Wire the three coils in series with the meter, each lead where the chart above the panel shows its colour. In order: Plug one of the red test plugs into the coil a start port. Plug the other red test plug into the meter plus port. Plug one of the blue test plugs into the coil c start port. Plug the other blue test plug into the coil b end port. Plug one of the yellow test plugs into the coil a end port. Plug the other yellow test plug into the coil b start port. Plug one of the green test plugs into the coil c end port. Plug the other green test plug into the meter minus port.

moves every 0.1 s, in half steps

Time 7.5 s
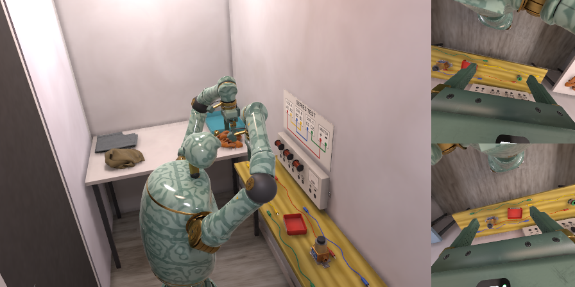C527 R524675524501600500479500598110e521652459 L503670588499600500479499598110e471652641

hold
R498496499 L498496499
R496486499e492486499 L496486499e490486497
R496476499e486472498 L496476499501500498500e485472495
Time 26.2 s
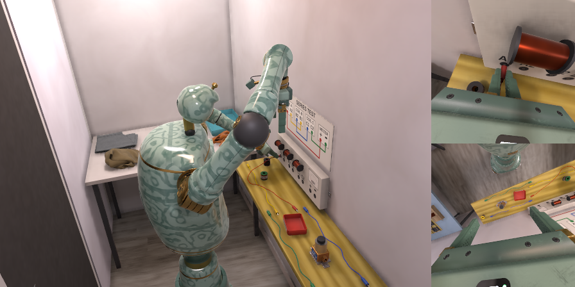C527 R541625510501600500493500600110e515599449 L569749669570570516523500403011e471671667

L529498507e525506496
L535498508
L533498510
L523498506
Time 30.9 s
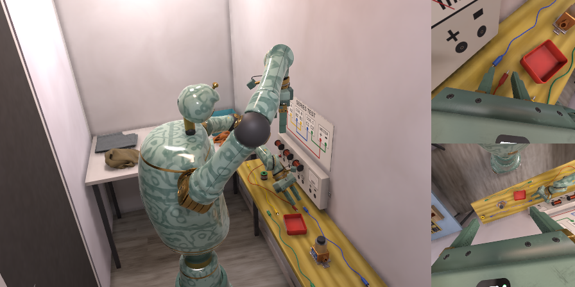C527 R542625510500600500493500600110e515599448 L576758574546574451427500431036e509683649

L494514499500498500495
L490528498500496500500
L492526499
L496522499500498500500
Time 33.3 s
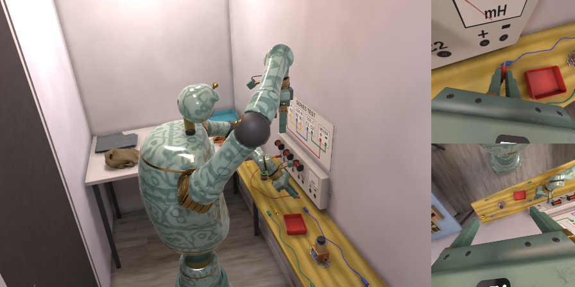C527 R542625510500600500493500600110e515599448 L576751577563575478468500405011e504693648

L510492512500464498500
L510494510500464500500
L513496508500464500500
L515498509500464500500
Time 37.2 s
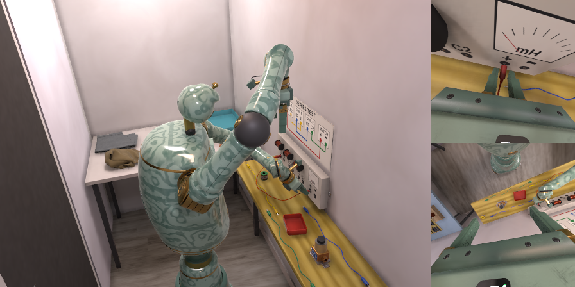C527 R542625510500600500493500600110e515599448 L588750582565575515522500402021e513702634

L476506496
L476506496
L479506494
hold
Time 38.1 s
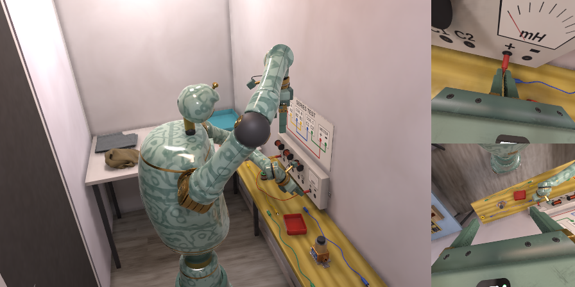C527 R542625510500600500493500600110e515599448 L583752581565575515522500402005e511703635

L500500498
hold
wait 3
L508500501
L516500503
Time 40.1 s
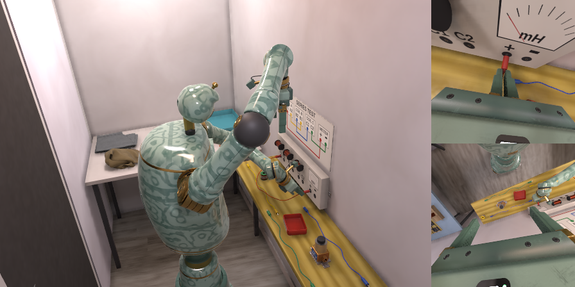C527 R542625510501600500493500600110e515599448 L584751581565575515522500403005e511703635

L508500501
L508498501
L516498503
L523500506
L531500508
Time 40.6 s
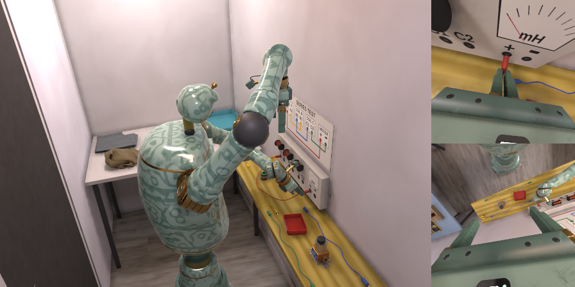C527 R541624510501600500493500600110e515599449 L584751581564576515522500402005e511703635

L537500511
L539500511
hold
hold
hold
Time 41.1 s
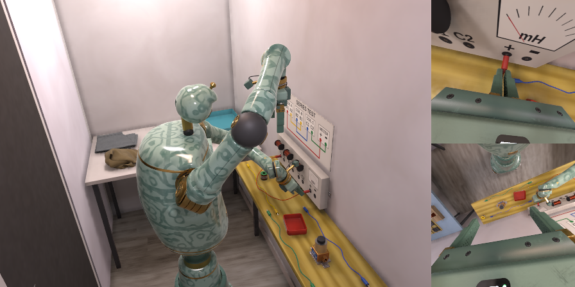C527 R540624510501600500493500600110e515599449 L584751581563577514522500402005e512702635

hold
hold
L538498513
L538496513
L534498512
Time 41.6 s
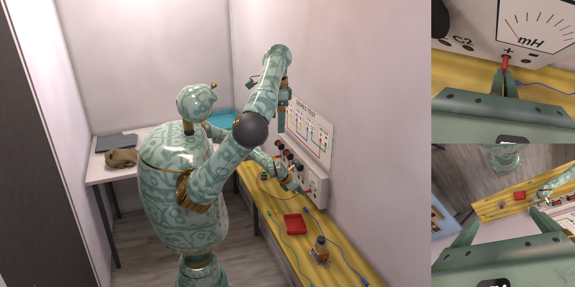C527 R541625510501600500493500600110e515599448 L585751581563576514522500402005e512702635

hold
hold
L528498511
hold
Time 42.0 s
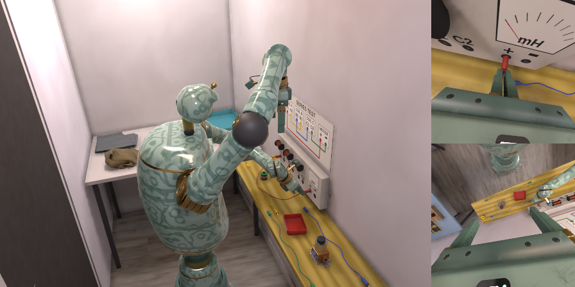C527 R541624510501600500493500600110e515599448 L585751581563576514522500402005e512702635

hold
hold
L519500509
L509500506
L502502502
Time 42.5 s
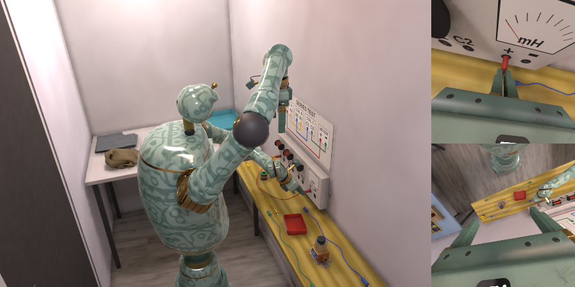C527 R542625510501600500493500600110e515599448 L585751582564575514522500402005e511702635

L496502499
L494502499
hold
hold
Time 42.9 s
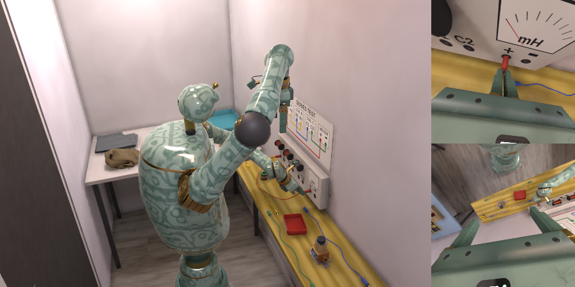C527 R542625510500600500493500600110e515599449 L585751582566574515522500402005e511703635

hold
L498500500500500502514
L498500500500500502518
L500498500
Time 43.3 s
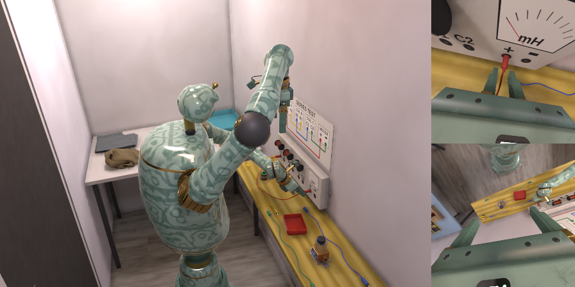C527 R542625510500600500493500600110e515599448 L584751581565574515522500402023e511703635

L500496500500500500513
L490484498500498500500
L478472496500494500500
L473470493500486500500
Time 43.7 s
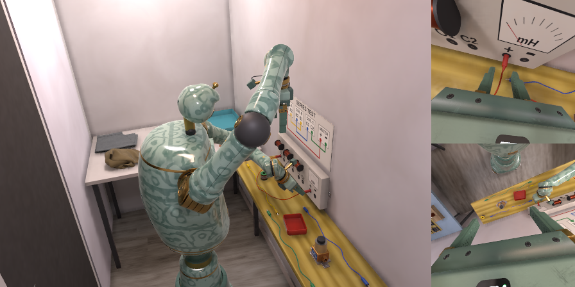C527 R542625510500600500493500600110e515599448 L582747581565574517526500403036e511703635

L475472493500476500500
L479478492500468500500
L481486491500464500500
L485492491502464500500
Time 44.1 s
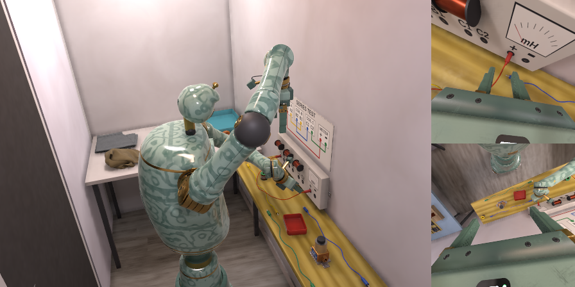C527 R542625510500600500493500600110e515599449 L577743579559575532548500412036e512708628

L492498490502464500500
L500504490500464500500e511528441
L506512489500464500500e511524439
L512518490502464498500
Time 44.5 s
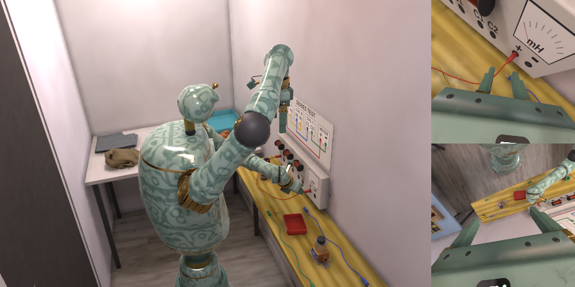C527 R542625510500600500493500600110e515599449 L578745577548575546570500429036e515714615

L515524486502464498500
L517526487500464500500
L519528485500464500500
L519528485500466498500
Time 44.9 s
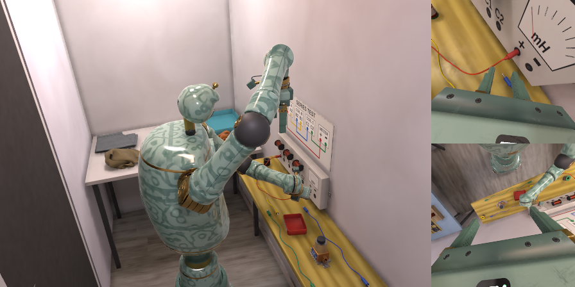C527 R542625510500600500493500600110e515599449 L582751574533574558587501451036e517717600

L519526485500466498500
L517526487500466500500
L514526488500470500500
L510520492498476498500
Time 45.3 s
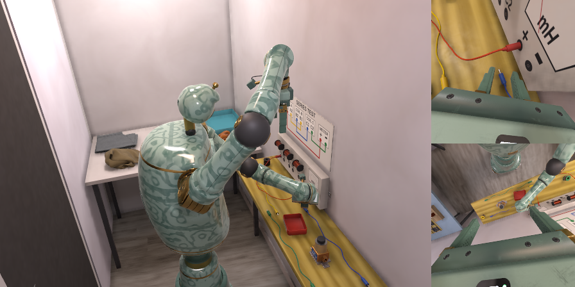C527 R542625510500600500493500600110e515599449 L586757571517574565596501474036e522712586

L505514495498484498500
hold
L500500500500498500500
L500500500
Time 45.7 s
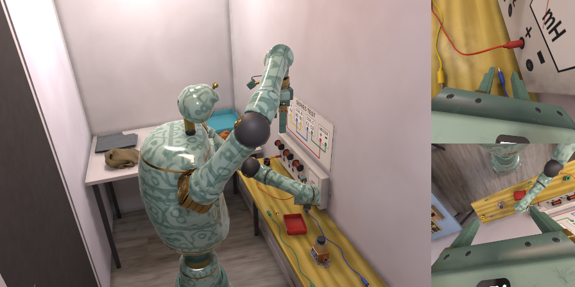C527 R542625510500600500493500600110e515599449 L586758571514574566598500479036e524710582

hold
hold
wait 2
L500514498500496500495
L503528496500494500500
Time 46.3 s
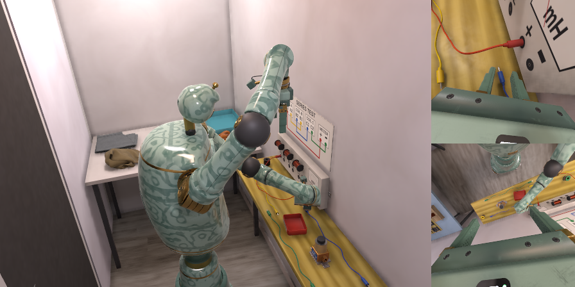C527 R542625510500600500493500600110e515599449 L586760571513574566598500480031e524710581

L504526499500496500500
L502520498498496500500
L500518500
L500516500
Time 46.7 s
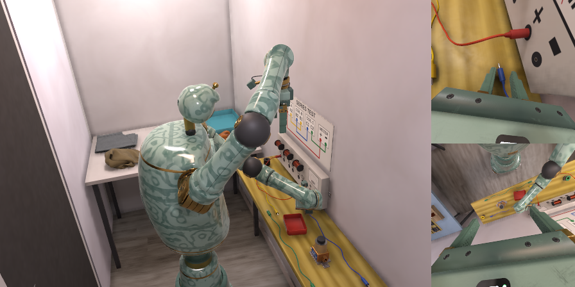C527 R542625510500600500493500600110e515599449 L587765571511575566599500484031e525708578

hold
L498502498
hold
hold
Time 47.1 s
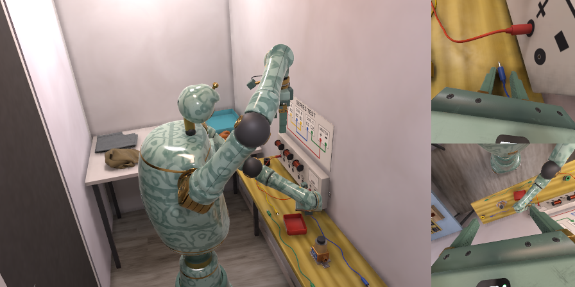C527 R542625510500600500493500600110e515599449 L587766570511575566599500483031e525707577

L500500500500500500469
hold
hold
hold
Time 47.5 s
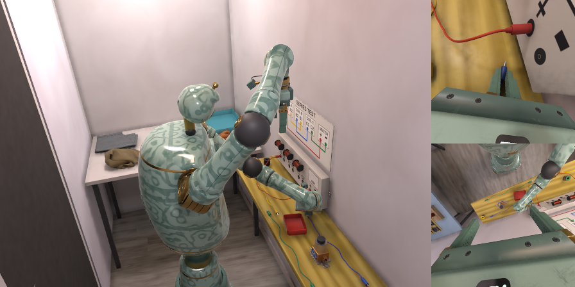C527 R542625510500600500493500600110e515599449 L587766570511575566599500483011e525707577

L498496502
L494482499500504500500
L486466498500510500500
L470454495500518500500e475538546
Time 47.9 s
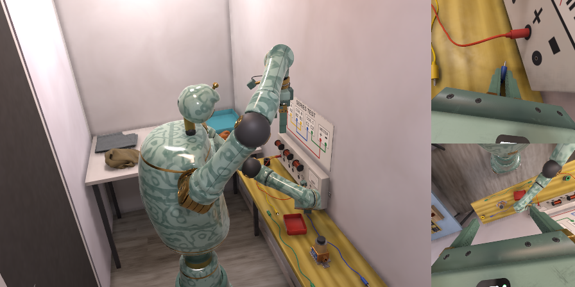C527 R542625510500600500493500600110e515599449 L586763570514575565598500480011e523710581

L459448493502528500500
L454450498502534500500
L456454506502534500500
L462462518502534500500e448542539
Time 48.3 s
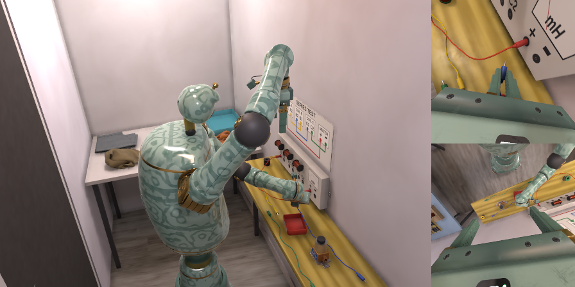C527 R542625510500600500493500600110e515599449 L576752569529575560590499457011e513721591

L469470527502536500500e454530553
L476478540502536500500e470510578
L485486550502536500500e487484605
L491494561500536500500
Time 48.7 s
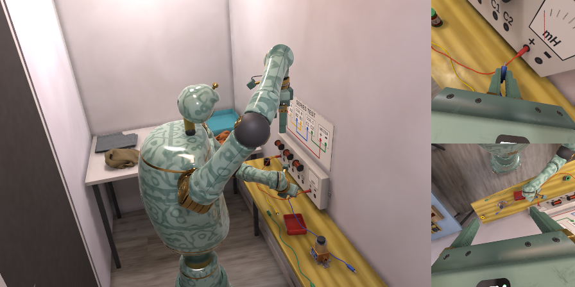C527 R542625510500600500493500600110e515599449 L571747577545574550575500434011e507723608

L495502570500536502500
L498506577500536502500
L502506580500536502500
L502508578500536502500
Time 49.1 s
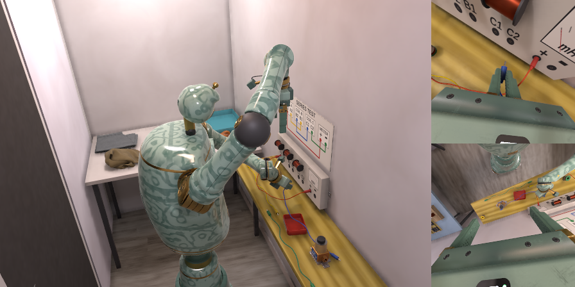C527 R542625510500600500493500600110e515599448 L570748594556574536554500416011e503709637

L505506574498536500500
L510504567498536500500
L514504557500534500500
L518504538500526500500
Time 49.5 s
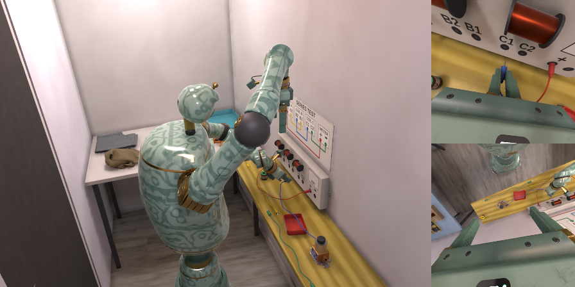C527 R542625510500600500493500600110e515599448 L573749609564574520530500405011e493695653

L519502520500518500500
L513500508
L504498503498502500500
hold
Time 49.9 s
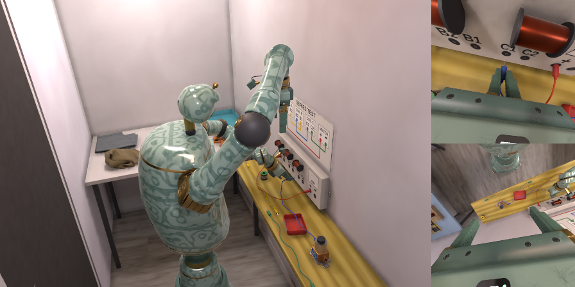C527 R542625510500600500493500600110e515599449 L575749611565574515522500402011e492692655

L498498500500500500500
hold
hold
hold
L512500502500498502500
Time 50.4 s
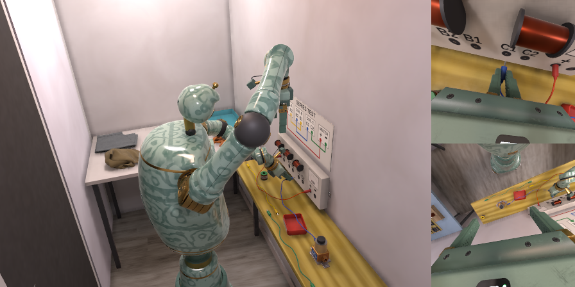C527 R542625510500600500493500600110e515599449 L575749611565574515522500402011e491692656

L523500506499498506500
L523500506
L522500504
L520500504
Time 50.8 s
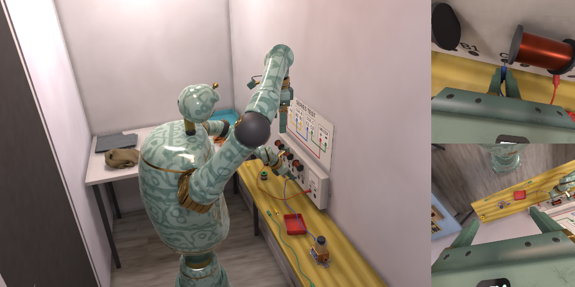C527 R542625510500600500493500600110e515599449 L580750613563576515523500403011e495692654

L519498506
L523496506
L525496507500498498500
L521496506
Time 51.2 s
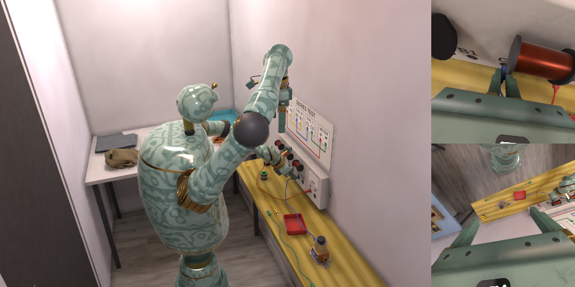C527 R541625510501600500493500600110e515599449 L582750613562577515523500403011e496692653

hold
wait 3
L521496508
hold
L527496509
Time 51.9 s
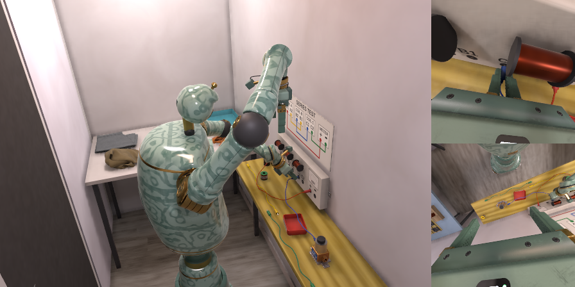C527 R541625510501600500493500600110e515599449 L582750613561578514523500403011e497692653

L531494510
hold
hold
hold
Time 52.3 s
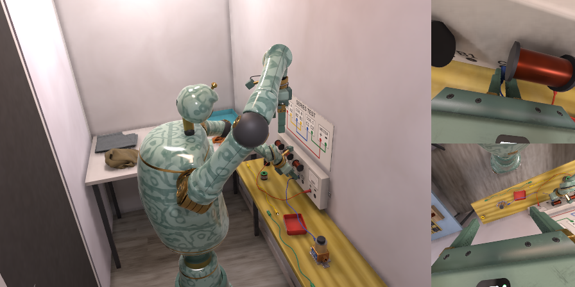C527 R541625510501600500493500600110e515599449 L583749613561578514523500403011e497692653

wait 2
L513496504
L506498501
L500498500
L496500499
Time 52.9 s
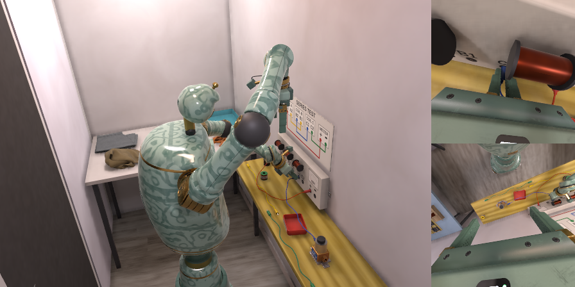C527 R542625510500600500493500600110e515599449 L583749613562577515523500403011e497692653

L494500497
hold
hold
L498500498500500500510
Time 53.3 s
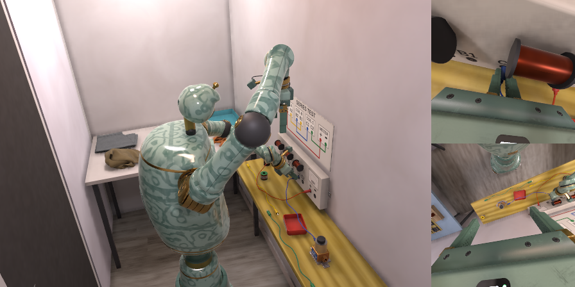C527 R542625510500600500493500600110e515599449 L583750613563576515523500403011e496693653

L500500500500500500512
hold
L498496500500500500504
L489484496
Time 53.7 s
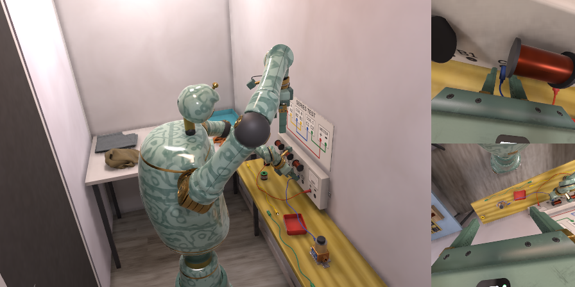C527 R542625510500600500493500600110e515599449 L583749613563576515523500403027e496693653

L477470494500504500500
L466462484502512502500
L463462471503520505500
L473472444503528507500
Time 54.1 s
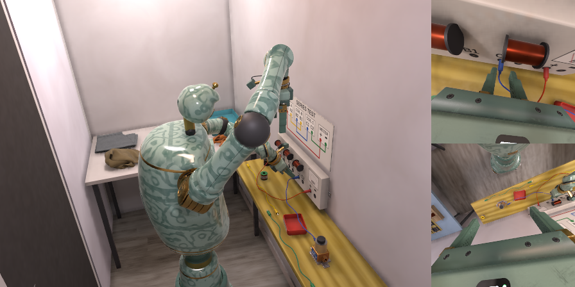C527 R542625510500600500493500600110e515599449 L577742609563577511515501401027e493689656

L486486418503534507500
L500498400503536507500
L507508392504536509500
L514510391504534509500
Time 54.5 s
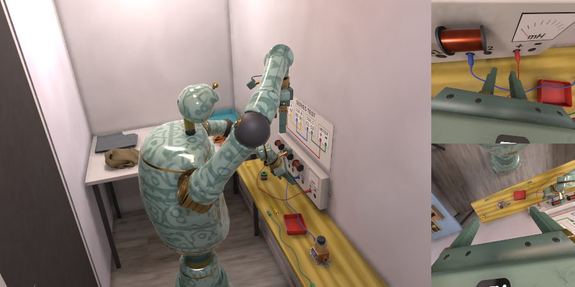C527 R542625510500600500493500600110e515599449 L576741589560580497488504401027e502692650

L514512391503534507500
L516512391503534507500
L513514393503534507500
L513514393503534507500
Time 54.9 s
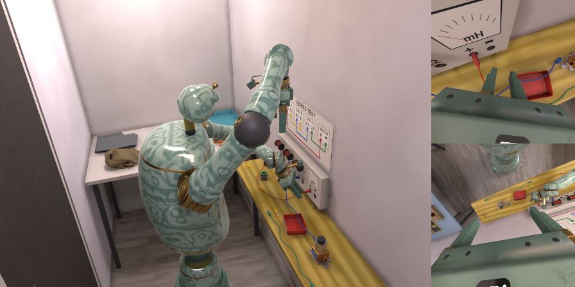C527 R542625510500600500493500600110e515599449 L579744565553583484463506407027e515696637

L513512393503534507500
L513512393501532506500
L513512393501532506500
L511514394503534507500
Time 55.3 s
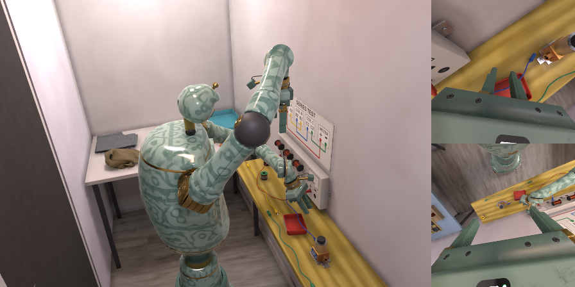C527 R542625510500600500493500600110e515599449 L582747541543586474440506420027e525697620

L513516397503536507500
L511524402503536507500
L509530414503532507500
L506530444501524504500
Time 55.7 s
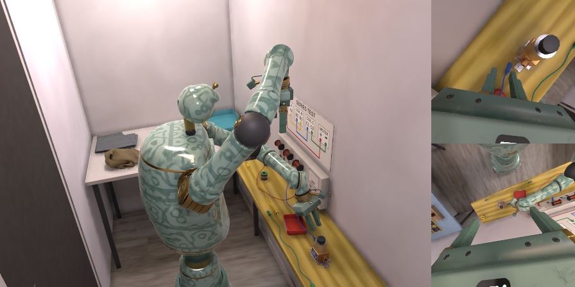C527 R542625510500600500493500600110e515599449 L585753520530589467421504438027e532697601

L501528472502518502500
L499518492
L500506498500502500500
hold
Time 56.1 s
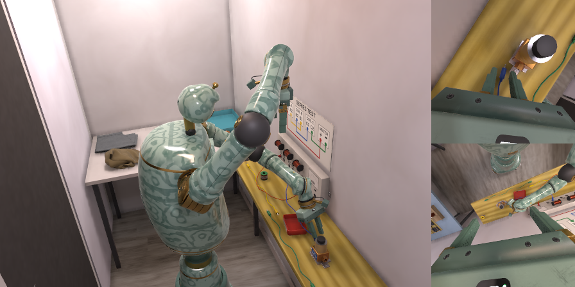C527 R542625510500600500493500600110e515599449 L585757516527590465416504445027e532698596

hold
L500500502
hold
hold
hold
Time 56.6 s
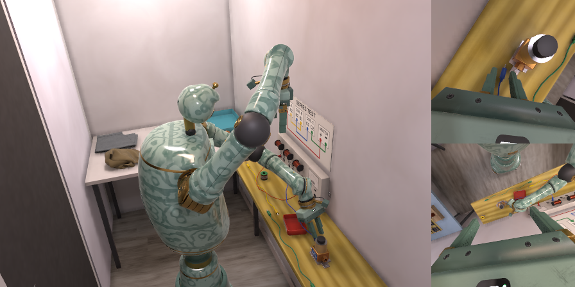C527 R542625510500600500493500600110e515599449 L585757516527590465417504445027e532698596

L498514500500500500495
L496528499502500500500
L496528499
L496520499
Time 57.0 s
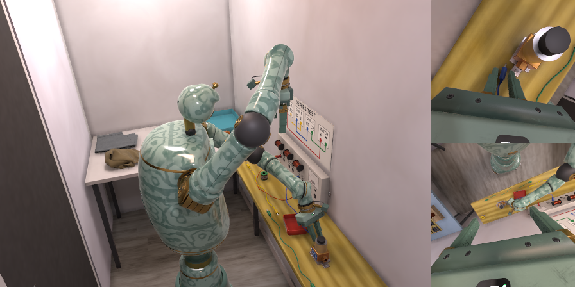C527 R542625510500600500493500600110e515599449 L585762516526590466417504445022e531700594

L498516500
L500514500
L500510500
hold
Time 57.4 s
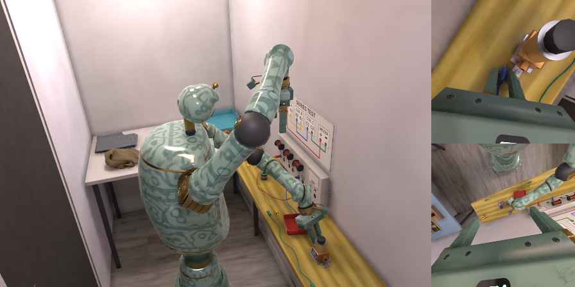C527 R542625510500600500493500600110e515599449 L585765516527590466417504445022e530701593

L498500500
L498498500500500500478
hold
hold
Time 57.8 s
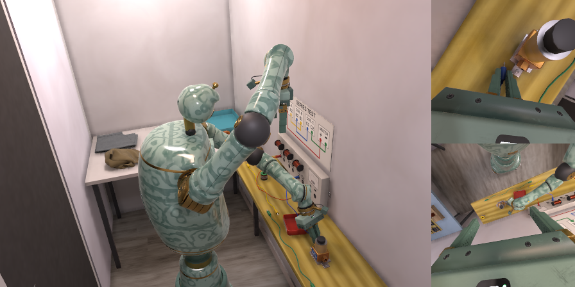C527 R542625510500600500493500600110e515599449 L585765516526590466417504445011e530701593

hold
L500496502
L497480504500498500500
L494460509500494500500
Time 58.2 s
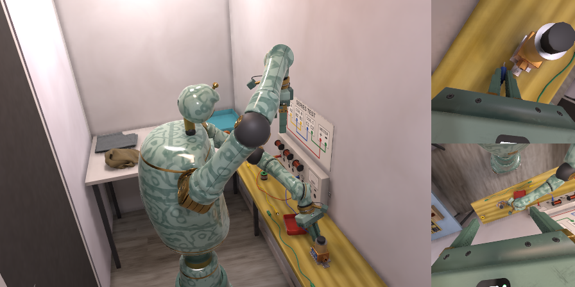C527 R542625510500600500493500600110e515599449 L584762516527590466417504444011e530701594

L486436522498486498500
L479420537497480493500
L474420554495476493500
L473426568495472493500
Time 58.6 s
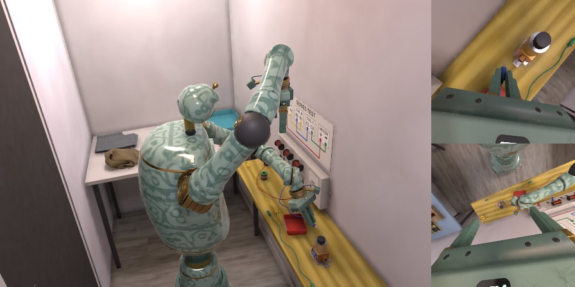C527 R542625510500600500493500600110e515599449 L580745526536588469427506431011e531696607

L475444585497470491500
L478462598497470491500
L481482604495470493500
L485498607495472493500e447506582
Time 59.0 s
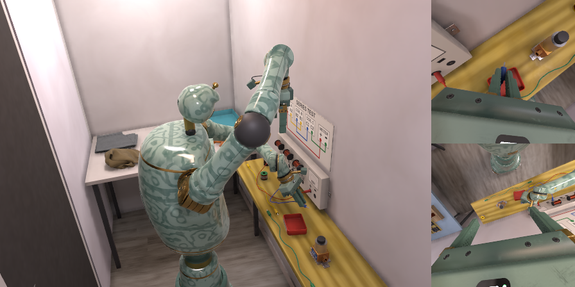C527 R542625510500600500493500600110e515599448 L575738547548584475445507417011e524693626

L487510607497474493500
L486514609497474491500
L486512609497474491500
L486512609497474493500
